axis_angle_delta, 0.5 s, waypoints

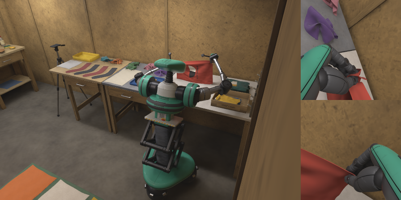R 722 -187 283, 44 18 -88, 89 8 46, 0, tips 14 44 124, 22 51 126, 3 47 125, -13 47 121, -27 49 109. L 719 175 217, 85 -47 -25, -36 -85 38, 0, tips 16 -41 124, 23 -52 126, 5 -50 126, -13 -47 121, -27 -49 109. Base. Camera -1386 -656 1164, 74 42 -53, 46 -88 -5

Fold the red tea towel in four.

right position: -4.9 0.1 -2.2; rotation: -0.12 0.99 -0.03 5.1; gripper: 0.0; thumb: 0.4 2.9 -1.5; index: -0.3 -1.9 -0.9; middle: 0.1 -0.9 -0.5; little: 0.0 0.0 0.0
left position: -5.0 -0.2 -2.4; rotation: 0.61 -0.26 -0.75 14.9; gripper: 0.0; thumb: 0.4 -2.9 -1.5; index: -0.4 2.1 -0.9; middle: 0.0 0.8 -0.5; little: 0.0 0.0 0.0
base: 0.0 0.0 0.0
